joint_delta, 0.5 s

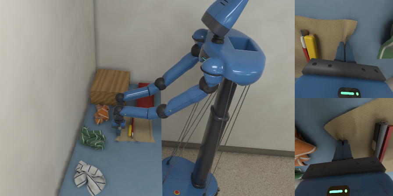R joints -15 38 40 0 -78 -75, 615 -66 854, 0 1 -100, -100 0 0, 5. L joints -15 35 46 0 -81 -76, 607 78 854, 0 0 -100, 100 0 0, 7. Torso joints 777. Base. Camera 471 1508 2245, -3 -81 -59, -100 -3 9

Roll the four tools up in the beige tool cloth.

R499493511499497501497 L500499498500499500495 B500500500
